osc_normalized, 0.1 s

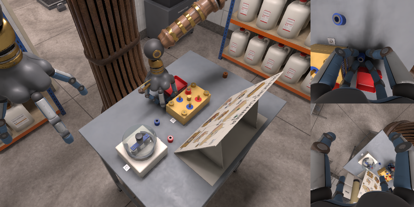R 412 -628 372, 0 0 -100, 10 99 0, 195, tips 0 -110 179, 109 0 179, 0 109 179, -109 0 179. L 440 -182 24, 14 -1 -99, -72 -68 -10, 35, tips 0 28 179, 27 0 179, 0 -27 178, -28 0 179. Base. Camera 868 -687 816, -43 46 -78, 76 65 -5

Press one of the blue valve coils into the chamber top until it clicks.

[0.000, 0.000, 0.000, 0.000, 0.000, 0.000, -1.00, 0.000, 0.000, 0.000, 0.000, 0.000, 0.000, 0.000, 0.000, 0.000, 0.000, 0.000, 0.000, 0.000, 0.000, 0.000, 0.000, 0.000, 0.000, 0.71, 0.000, -0.008, 0.000, -0.006, 0.000, 0.000, 0.000, 0.006, 0.000, 0.008, 0.000, 0.003, 0.000, 0.000, 0.000]
